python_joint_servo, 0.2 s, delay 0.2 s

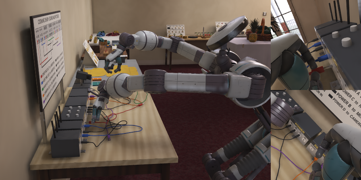R joints 151 68 -103 100 -86 62 -169, 779 -385 228, 0 -1 -100, 93 37 0, 4, tips 24 41 133, 26 76 135, 9 55 93. L joints 130 -1 -114 60 64 -115 151, 902 13 33, 27 35 -90, 5 -93 -35, 0, tips 25 -42 133, 27 -69 135, 9 -56 78. Torso joints 290. Base. Camera 790 1507 702, -8 -95 -30, -100 9 0
right.servo_j([2.635, 1.191, -1.802, 1.747, -1.508, 1.090, -2.948])
right.gripper.move(0.004)
right.move_thumb(0.024, 0.041, 0.133)
right.move_index(0.026, 0.076, 0.135)
right.move_middle(0.009, 0.055, 0.093)
left.servo_j([2.268, -0.024, -1.994, 1.051, 1.124, -2.008, 2.635])
left.gripper.move(0.000)
left.move_thumb(0.025, -0.042, 0.133)
left.move_index(0.027, -0.069, 0.135)
left.move_middle(0.009, -0.056, 0.078)
torso.move(0.290)
base.move(0.000, 0.000, 0.000)

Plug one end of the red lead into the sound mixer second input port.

right.servo_j([2.635, 1.189, -1.802, 1.747, -1.508, 1.090, -2.948])
right.move_thumb(0.024, 0.040, 0.134)
right.move_middle(0.008, 0.054, 0.092)
left.servo_j([2.261, -0.033, -1.996, 1.014, 1.118, -1.999, 2.617])
left.move_thumb(0.029, -0.061, 0.122)
left.move_index(0.031, -0.052, 0.124)
